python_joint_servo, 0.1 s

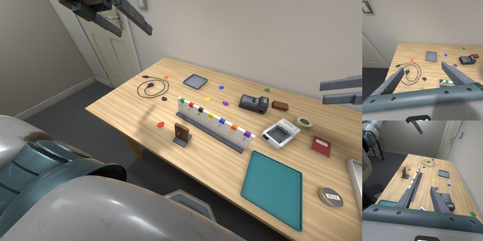R joints 58 49 -15 113 -63 90 -21, 514 -206 274, 8 86 -51, 100 -9 1, 52. L joints 11 108 27 131 96 -67 -124, 499 390 346, 75 -10 -65, 0 -99 15, 128. Torso joints 550. Base. Camera 122 32 470, 57 27 -77, 42 -91 0
right.servo_j([1.014, 0.853, -0.255, 1.976, -1.098, 1.564, -0.372])
right.gripper.move(0.052)
left.servo_j([0.184, 1.879, 0.472, 2.291, 1.680, -1.165, -2.171])
left.gripper.move(0.128)
torso.move(0.550)
base.move(0.000, 0.000, 0.000)

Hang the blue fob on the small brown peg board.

right.servo_j([1.165, 0.768, -0.438, 1.942, -1.261, 1.569, -0.147])
left.servo_j([0.184, 1.878, 0.472, 2.290, 1.679, -1.165, -2.172])
